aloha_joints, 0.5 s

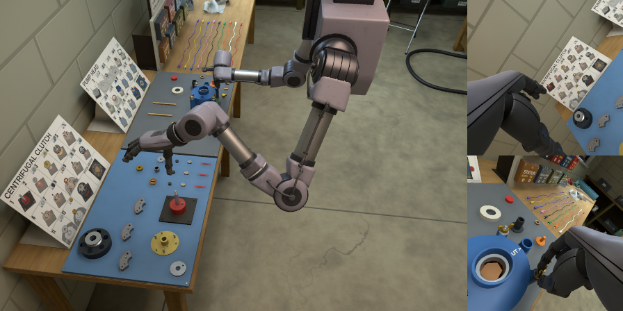R joints 8 8 81 -27 -79 77, 469 -431 123, 1 1 -100, 27 -96 0, 0, tips 12 37 124, 21 57 124, 5 44 65, -12 41 58, -27 39 53. L joints 11 34 126 25 -82 1, 522 387 408, 26 20 -94, -95 24 -21, 96, tips 15 12 123, 26 -105 124, 5 -106 125, -16 -106 122, -40 -102 103. Torso joints 738. Base. Camera 189 1137 1213, 9 -71 -70, -99 -13 0
[0.200, 0.597, 2.201, 0.437, -1.432, 0.023, 1.00, 0.015, 0.012, 0.123, 0.026, -0.105, 0.124, 0.005, -0.106, 0.125, -0.016, -0.106, 0.122, -0.040, -0.102, 0.103, 0.139, 0.147, 1.420, -0.475, -1.380, 1.345, 0.00, 0.012, 0.037, 0.124, 0.021, 0.057, 0.124, 0.005, 0.044, 0.065, -0.012, 0.041, 0.058, -0.027, 0.039, 0.053, 0.738, 0.000, 0.000, 0.000]

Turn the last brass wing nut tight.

[0.198, 0.599, 2.202, 0.439, -1.431, 0.026, 1.00, 0.015, 0.012, 0.123, 0.026, -0.105, 0.124, 0.005, -0.106, 0.125, -0.016, -0.106, 0.122, -0.040, -0.102, 0.103, 0.327, 0.103, 1.170, -0.528, -1.673, 1.831, 0.00, 0.019, 0.059, 0.115, 0.019, 0.037, 0.115, 0.005, 0.045, 0.062, -0.012, 0.042, 0.056, -0.027, 0.040, 0.051, 0.738, 0.000, 0.000, 0.000]
